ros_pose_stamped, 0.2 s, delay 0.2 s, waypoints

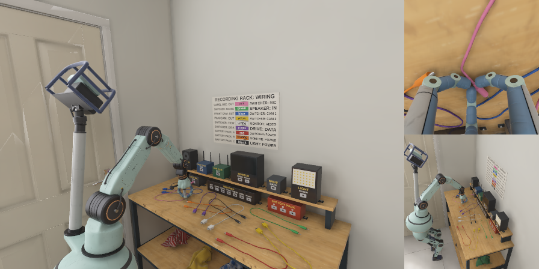R 525 120 1, 14 1 -99, 71 70 11, 9, tips 0 -10 132, 13 8 133, -11 6 133. Base. Camera -336 -857 628, 72 67 -15, 68 -73 -5
pose: {position: {x: 0.5247, y: 0.1199, z: 0.0007}, orientation: {x: 0.387, y: 0.919, z: 0.030, w: 0.065}}
gripper: {position: 0.0092}
thumb: {thumb_x: 0.0000, thumb_y: -0.0102, thumb_z: 0.1324}
index: {index_x: 0.0129, index_y: 0.0076, index_z: 0.1327}
middle: {middle_x: -0.0111, middle_y: 0.0061, middle_z: 0.1329}
base: {forward: 0.0000, left: 0.0000, turn_left: 0.000}

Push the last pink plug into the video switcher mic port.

pose: {position: {x: 0.5249, y: 0.1199, z: 0.0006}, orientation: {x: 0.387, y: 0.919, z: 0.030, w: 0.065}}
gripper: {position: 0.0045}
thumb: {thumb_x: 0.0000, thumb_y: -0.0022, thumb_z: 0.1326}
index: {index_x: 0.0136, index_y: 0.0071, index_z: 0.1324}
middle: {middle_x: -0.0119, middle_y: 0.0062, middle_z: 0.1328}
base: {forward: -0.0003, left: 0.0001, turn_left: 0.000}
